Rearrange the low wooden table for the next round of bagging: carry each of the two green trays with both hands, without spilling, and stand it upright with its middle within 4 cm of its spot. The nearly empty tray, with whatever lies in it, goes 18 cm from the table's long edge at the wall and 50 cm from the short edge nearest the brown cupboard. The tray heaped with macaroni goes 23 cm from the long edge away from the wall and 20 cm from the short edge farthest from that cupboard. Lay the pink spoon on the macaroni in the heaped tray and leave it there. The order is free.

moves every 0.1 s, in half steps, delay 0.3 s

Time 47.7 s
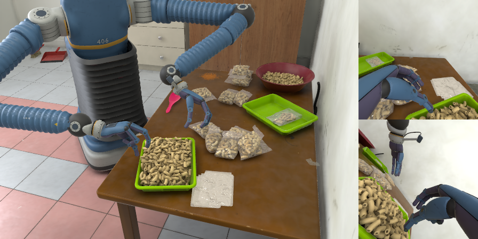C532 R457672483563575483576435499044t515512644i524571642m507571642r492531570e286630509 L507668512496571429400495501047t515490644i523427642m506427642r489427638e569596630

R518492607509504517500 L520480511t500505499i500496500m500495500r500496500
R519492609509502517500e547532495 L520480511t500502500i500499500m500499500r500499500
R519494609510502518500e555526492 L521480513t500504499i500496500m500496500r500496500e506490520
R519492606510504518500e561526492 L521480513t500502500i500498500m500498500r500498500
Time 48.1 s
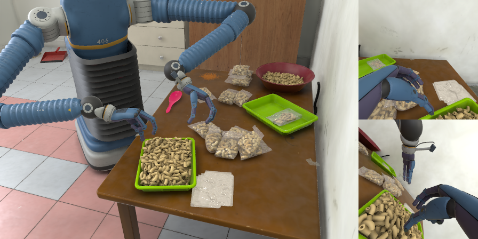C532 R461671505555583487583444493044t515512644i524571642m507571642r492531570e290644513 L512664514496571429400495501055t515493644i523424643m506424642r489423638e571594636

R518490607509504517500e566524495 L518476510t500505499i500495500m500495500r500495500
R518494607510502518500 L519480513t500501500i500498500m500499500r500499500
R517494606510502518500 L519478513t500504499i500496500m500496500r500496500
R517492606509504517500 L520478511t500502500i500498500m500498500r501498500
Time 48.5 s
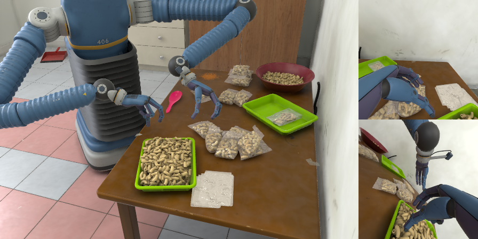C532 R466671528543590492589456487044t515512644i524571642m507571642r492531570e301651512 L516660516496571429400495501063t515498643i523420643m506420642r489419637e573591641

R517492606509504517500e595524500 L518480510t500505499i500495500m500495500r501495500
R518492607510502518500e600518500 L518478510t500505499i500495500m500495500r500495500
R518494607510502518500e603518506 L517478511
R518494607510504518500e606518515 L520478511
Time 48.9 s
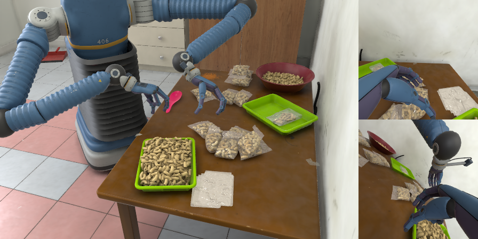C532 R469671551531595498593469481044t515512644i524571642m507571642r492531570e318657512 L521657518496571429400495501070t515501643i523416643m506416642r490415638e574590647

R517494606510504518500e609518520 L520480511
R518494604510502518500e611518524 L520478511
R518496604509502517500e609520531 L519480513
R518502604509504517500e605520539 L517478511
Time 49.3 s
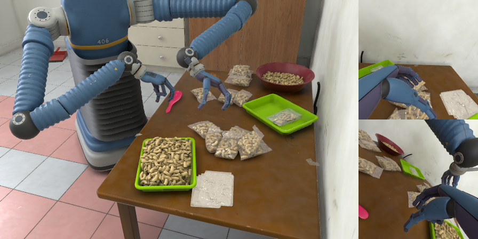C532 R473670575519598505596483477044t515512644i524571642m507571642r492531570e340660512 L525653520496571429400494501079t514506642i523411643m506411642r489411637e575588652

R515522596507504513500e581528543 L517478511
R511544581506502508500 L517480511
R506556551503500506500 L514484508
R502552524 L510484504
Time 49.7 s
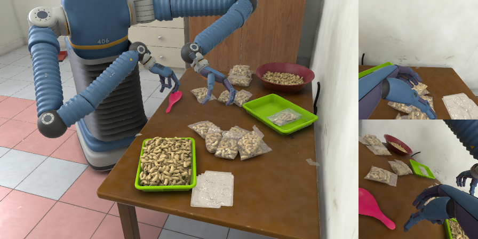C532 R478671597507599511596496474044t515512644i524571642m507571642r492531570e364664518 L530649523496571429400494501079t514506642i523411643m506411642r489411637e576586658

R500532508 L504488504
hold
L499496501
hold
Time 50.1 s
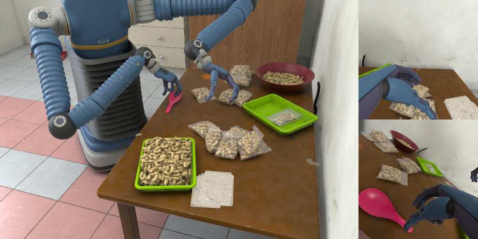C532 R479683607503599513596501473044t515512644i524571642m507571642r492531570e370672526 L533647524496571429400494501079t514506642i523411642m506411642r489411637e577586662

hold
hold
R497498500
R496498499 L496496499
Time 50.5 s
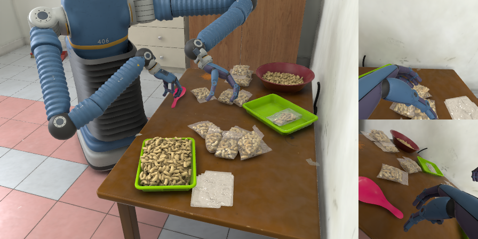C532 R479683607503599513596500473044t515512644i524571642m507571642r492531570e370672526 L533647524496571429400494501079t514506642i523411642m506411642r489411637e577586662

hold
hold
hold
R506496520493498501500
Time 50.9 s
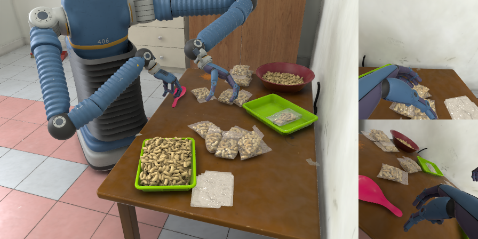C532 R479683606503599513596500473044t515512644i524571642m507571642r492531570e369672526 L533647524496571429400494501079t514506642i523411642m506411642r489411637e577586662

R515496542486498503500e564488515
R520496562476496504500
R523496568472494506500
R520496565476496504500
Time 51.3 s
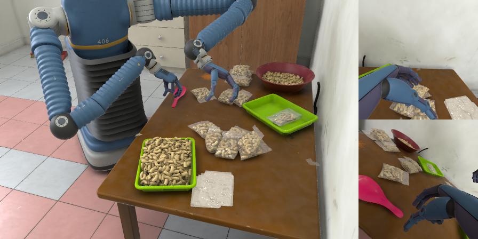C532 R480683609502599510597500474044t515512644i524571642m507571642r492531570e371672526 L533647524496571429400495501079t514506642i523411642m506411642r489411637e577586662

R516494552483498503500
R507496530490498502500
L497494500
R499496501
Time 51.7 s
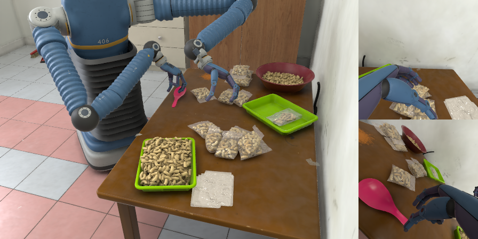C532 R485683621498600493597500477044t515512644i524571642m507571642r492531570e392668533 L533647524496571429400494501079t514506642i523411642m506411642r489411637e577586662

hold
hold
hold
R499516501t500501500i500499500m500499500e493504499
R500534500t500506500i500497499m500497499r500501498e486510497 L499496501
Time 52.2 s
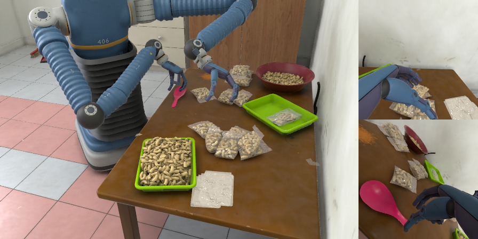C532 R485683623498599490597500478044t515512644i524571642m507571642r492531570e398667536 L533647524496571429400495501079t514506642i523411642m506411642r489411637e577586662

R499546499t500499500i501500500m499500500r500500501e479518499
R499550499t500504501i500498500m500498500r499500500e476520502 L499496501
R499548499t500499500i500500501m500500501r500500501e476520502
R499542499e479516502 L497496500
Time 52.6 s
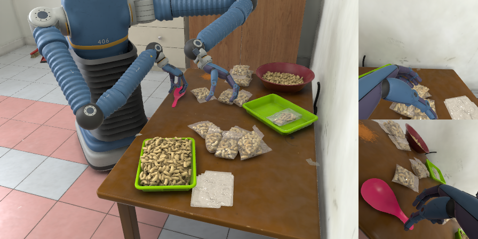C532 R486688623498599490597500478039t515515644i524569642m506569641r492532569e397668536 L533647524496571429400494501079t514506642i523411642m506411642r489411637e577586662

R497532500
R497520500
R499508499
hold
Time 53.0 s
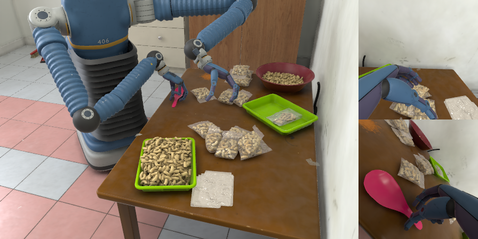C532 R486699623498599490597500478040t515514645i524569642m506569642r491532570e392671536 L533647524496571429400494501079t514506642i523411642m506411642r489411637e577586662

hold
Rt500501500i500499500m500498500
Rt500505500i500495500m500495500
Rm500495500
Rt500505500m500495500
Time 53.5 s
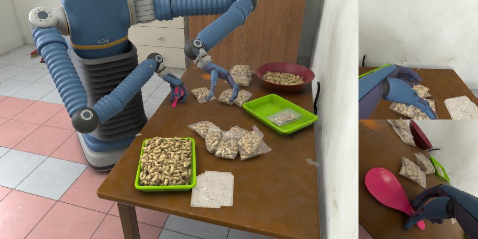C532 R486700623498599490598500478040t515514644i524568642m506569642r492532570e391672536 L533647524496571429400494501079t514506642i523411642m506411642r489411637e577586662

Rt500505500i500495500m500495500
Rt500505500m500495500
Rt500505500i500495500m500495500
Rt501505500i500495500m500495500
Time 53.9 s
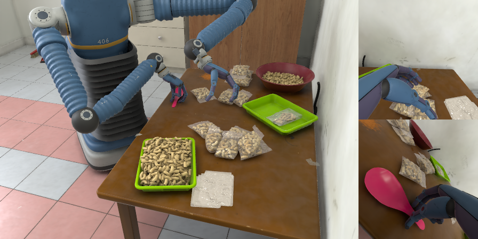C532 R486700623498599490597499478032t514518644i524565642m506564642r492532570e391672536 L533647524496571429400494501079t514506642i523411642m506411642r489411637e577586662

Rt501500500m500499499
Ri500495500m500500499
Ri500495500
Rt500503500i499500500m500498499
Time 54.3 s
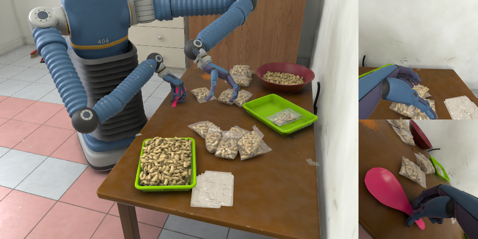C532 R486700623498599490597499478022t514522644i524560642m506558643r492532570e391672536 L533647524496571429400494501079t514506642i523411642m506411642r489411637e577586662

Rt500509501i499498499m500495499r500500498
Rt501515500i499496498m500494498r500500496
Rt502515500i499494498m500494498
Rr500500496
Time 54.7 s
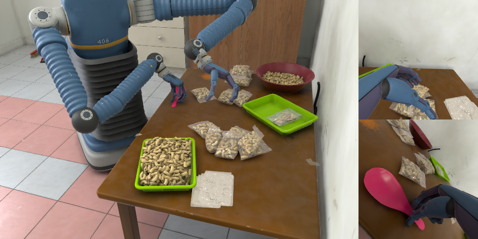C532 R486700623498599490597499478022t515521644i524558642m506558642r492532570e391672536 L533647524496571429400494501079t514506642i523411642m506411642r489411637e577586662

Rm499493497r500501496
hold
Rr500501497
R497498500r500501497
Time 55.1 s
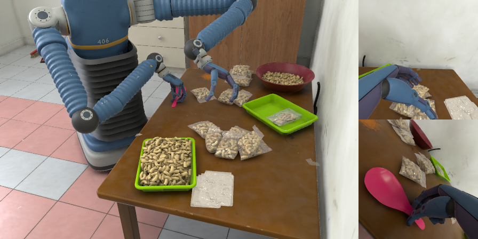C532 R486700623498599490597500478019t514524645i524558642m507558642r492532566e391672536 L533647524496571429400495501079t514506642i523411642m506411642r489411637e577586662

R497482500
R499460499r500501497
R500440500e521478496
R499436501t500513500r499502498e524476496
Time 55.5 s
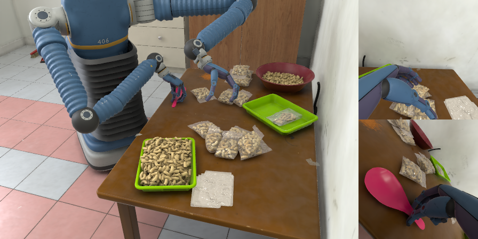C532 R485700623498599490598500478019t514524645i524558642m506557642r492533561e391672536 L533647524496571429400494501079t514506642i523411642m506411642r489411637e577586662

R499456501
R499482501
hold
hold
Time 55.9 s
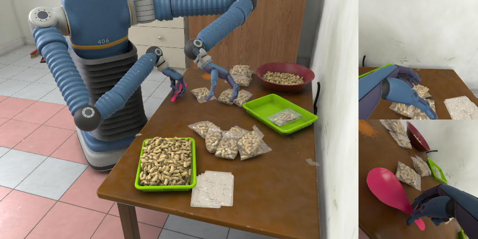C532 R485690623498599490597500478019t515524645i524558642m506557642r491535558e395669535 L533646524496571429400495501079t514506642i523411642m506411642r489411637e577586662

R497486480
R497474458
R497466438
R496460426e460468452
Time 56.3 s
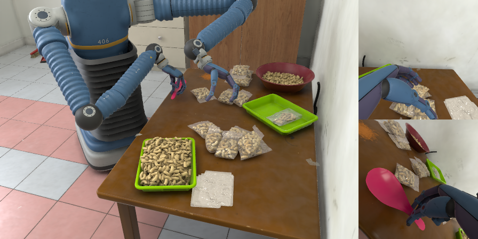C532 R485688623498599490597500478019t514524645i524558642m506557642r491536558e396668535 L533647524496571429400495501079t514506642i523411642m506411642r489411637e577586662

R496454412500498500500e454460444
R498454402e444460443
R496464395500496500500
R498470394500494500500
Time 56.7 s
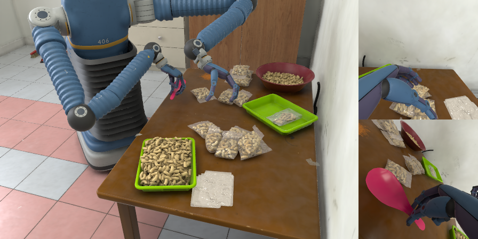C532 R485682611498599490597500478019t514524645i524558642m506557642r491536558e389663528 L533647524496571429400494501079t514506642i523411642m506411642r489411637e577586662

R496480393500494500500
R498490391500494500500e423472458
R496494390500494500500e423470461
R497494388500494500500e428474468
